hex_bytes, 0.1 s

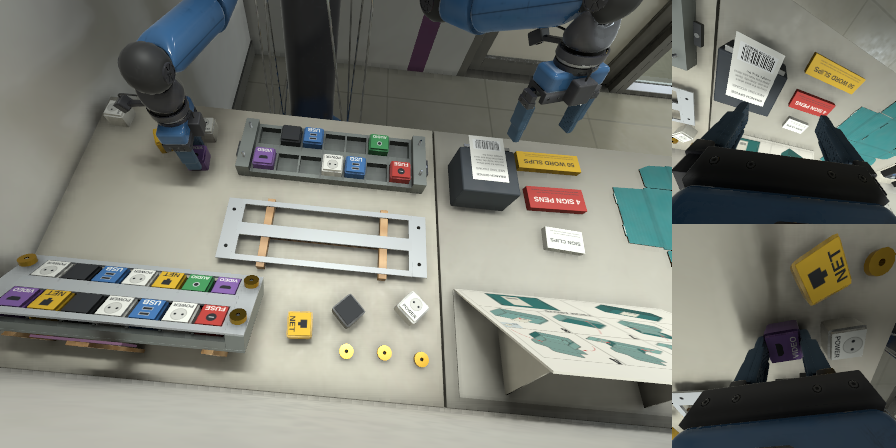R -271 612 430, 0 100 0, -4 0 100, 44. L 415 473 418, 12 97 -22, 98 -8 18, 94. Base. Camera 644, 5 91 41, 100 -6 0

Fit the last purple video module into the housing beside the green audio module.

8007FE784800800800A64800800800800800800000800800800
